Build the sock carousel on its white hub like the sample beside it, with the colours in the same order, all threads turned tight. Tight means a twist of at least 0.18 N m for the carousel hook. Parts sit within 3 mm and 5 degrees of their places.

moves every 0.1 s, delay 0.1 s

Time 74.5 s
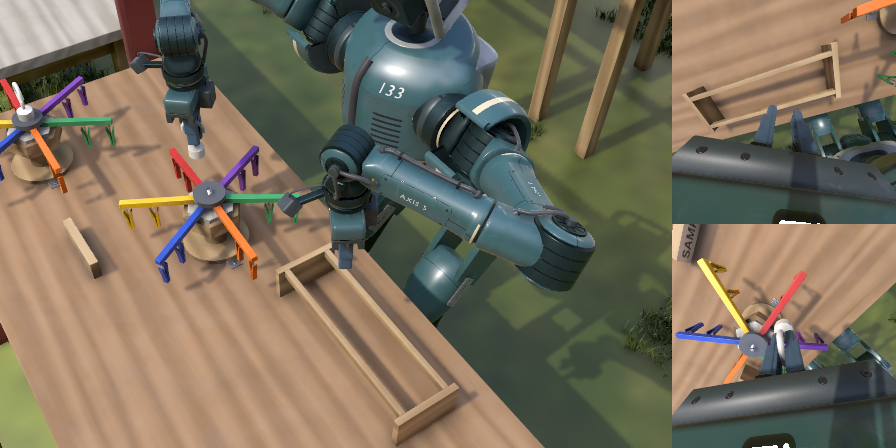C547 R439732514501600501512499599006e431679591 L504732448500600500495500600022e572693419

R513501460499489500500
R509502472499492500500
R505504485
R502505494500499500500
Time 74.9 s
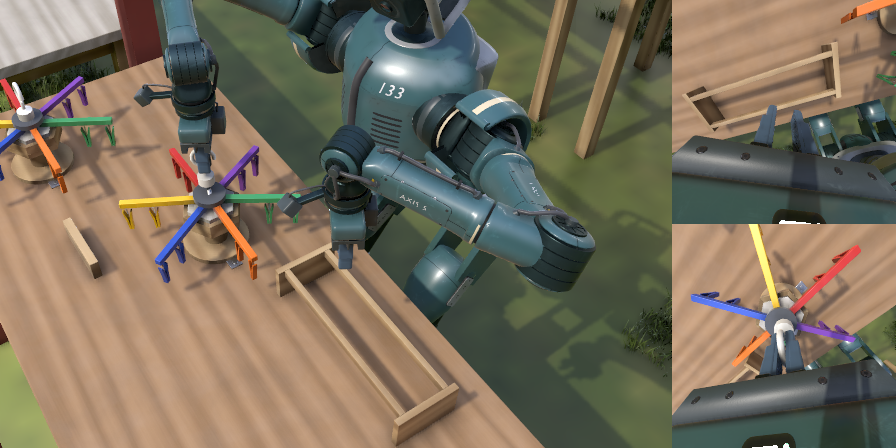C547 R444733498500600500497500600006e432678573 L504732448500600500495500600022e572693419

hold
hold
hold
hold
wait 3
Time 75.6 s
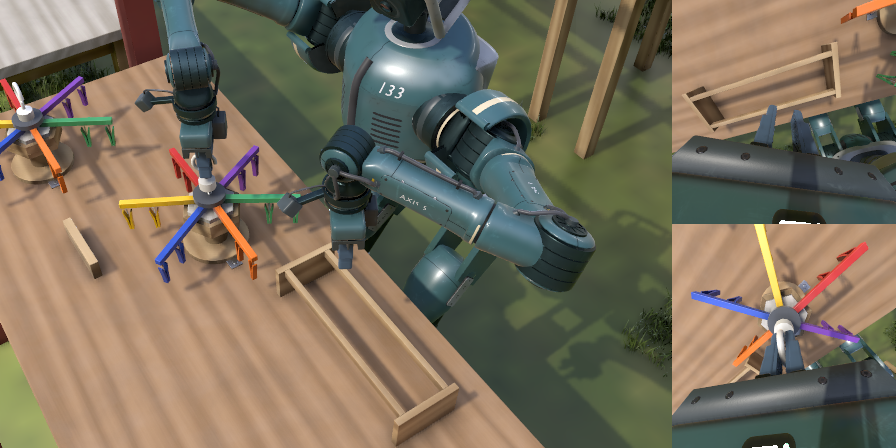C547 R445734498500600500497500600006e432679572 L504732448500600500495500600022e572693419

R500497500500499500500
R500496500500498500500
R501498500
R501501500
hold
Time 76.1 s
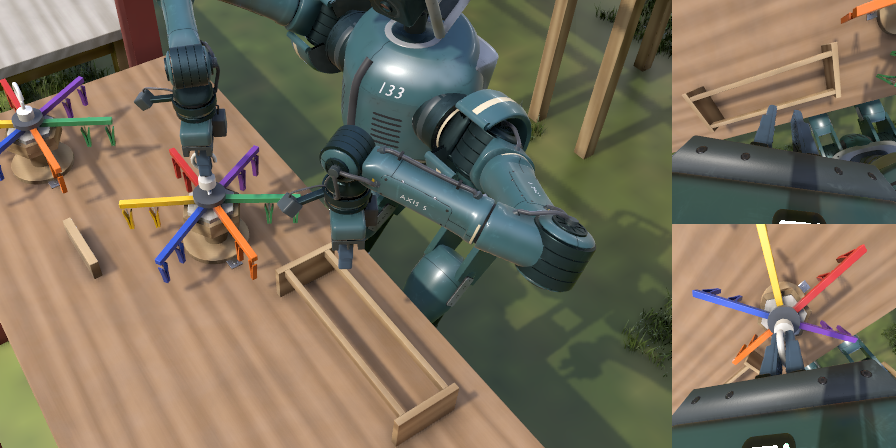C547 R445733498500600500495500600006e432679572 L504732448500600500495500600022e572693419

hold
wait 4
R500501500
R499503500
R499505500
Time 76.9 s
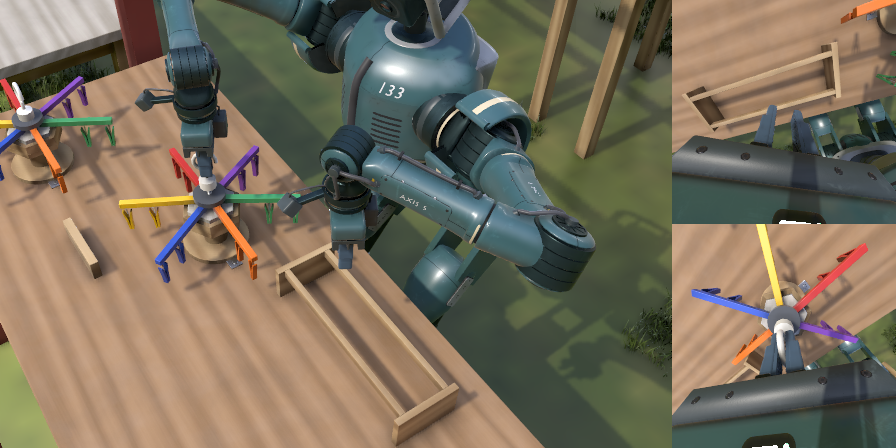C547 R445734498500600500495500600006e432679572 L504732448500600500495500600022e572693419

R500506500
R500506500
R500506500
R500506500e501499500
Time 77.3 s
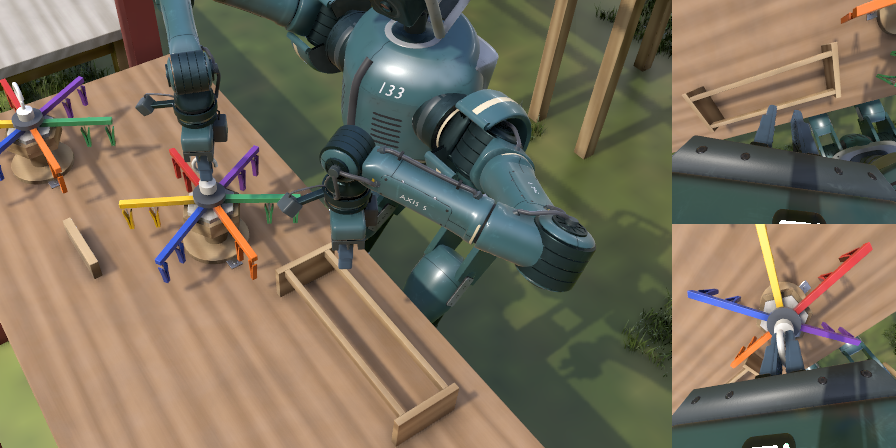C547 R445736498500600500495500600006e432680572 L504732448500600500495500600022e572693419

R500504500
hold
hold
R500502499500518500500
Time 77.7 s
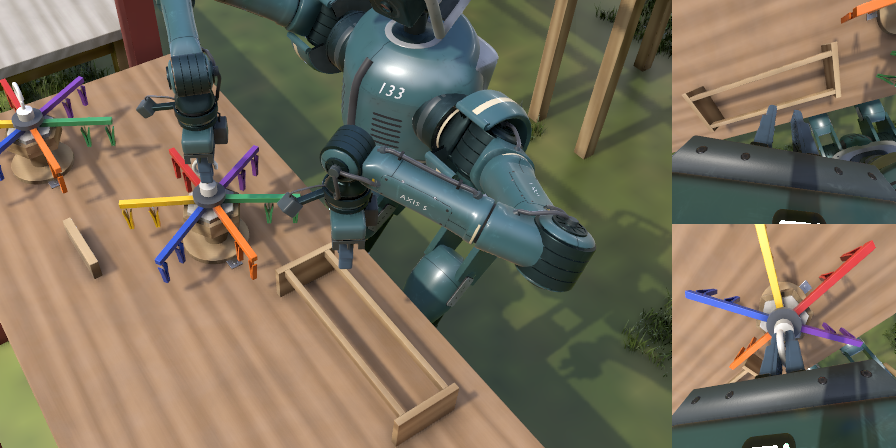C547 R445737498500600500495500600006e432679572 L504732448500600500495500600022e572694419

R500502499500537500500
R500502499500549500500
R500502499501554500500e508486499
R500502499501557500500
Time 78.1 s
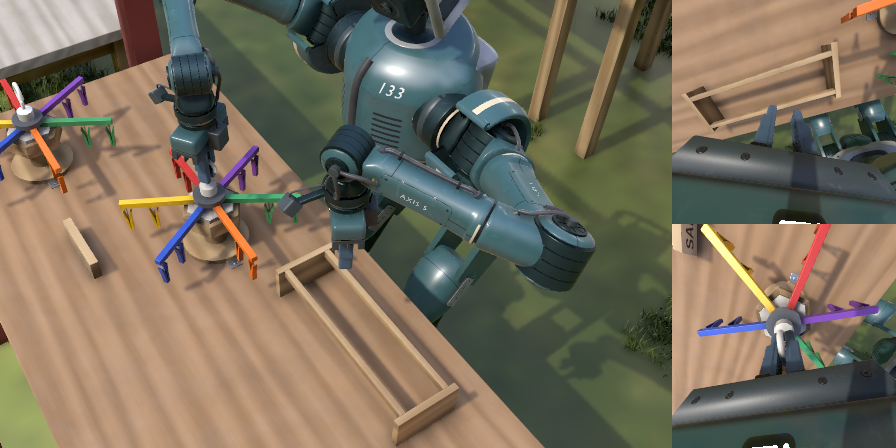C547 R445737498500600500547500588006e433677572 L504732448500600500495500600022e572694419

R500502499501558500500
R499502499501558500500e511485498
R499503500501558500500
R500503500501558500500
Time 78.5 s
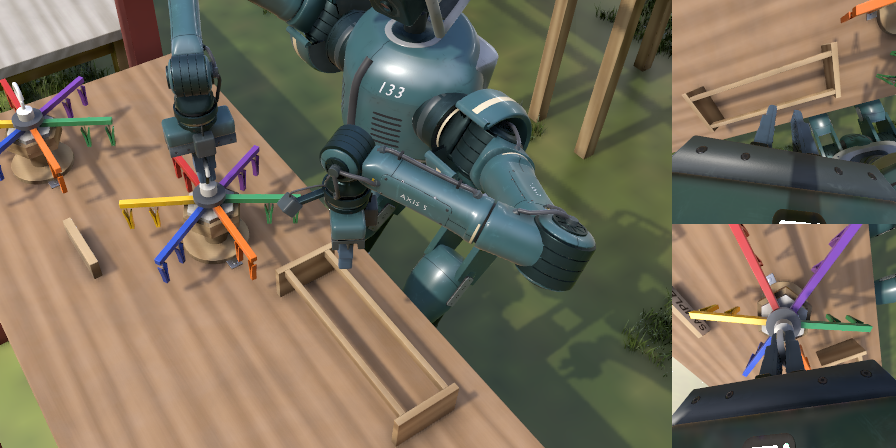C547 R444737497500600499597500524006e437671572 L504732448500600500495500600022e572693419

R500503500501557500500e514485496
R500503500502557499500
R500503500502558499500
R500503501501558499500
